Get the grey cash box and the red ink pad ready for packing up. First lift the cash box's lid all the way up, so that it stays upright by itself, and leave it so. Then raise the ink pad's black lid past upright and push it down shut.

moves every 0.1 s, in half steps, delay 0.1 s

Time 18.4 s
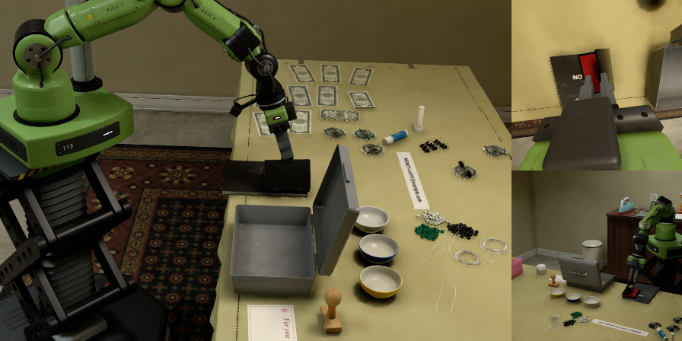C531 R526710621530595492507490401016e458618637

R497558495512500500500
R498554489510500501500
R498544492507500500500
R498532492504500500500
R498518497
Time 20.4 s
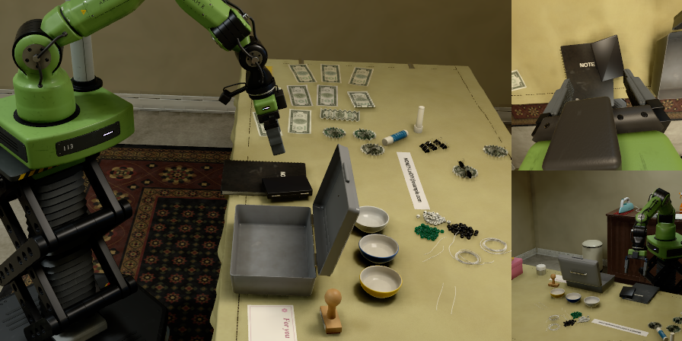C531 R519702622529596502507500400094e453607633

hold
hold
hold
hold
hold
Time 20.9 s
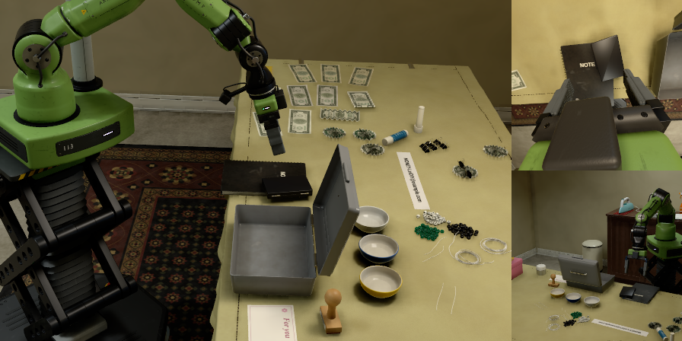C531 R519702622529596502507500400094e453607633

hold
hold
hold
hold
hold
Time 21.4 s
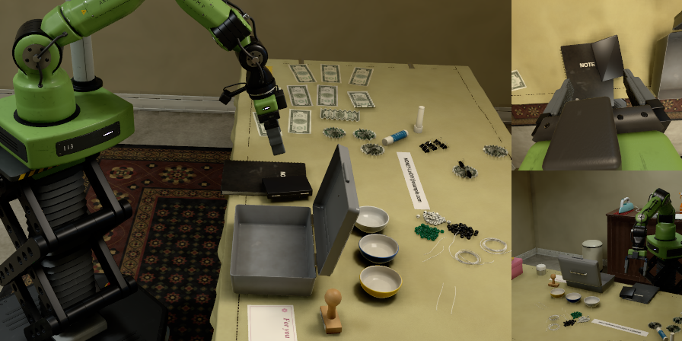C531 R519702622529596502507500400094e453607633

done
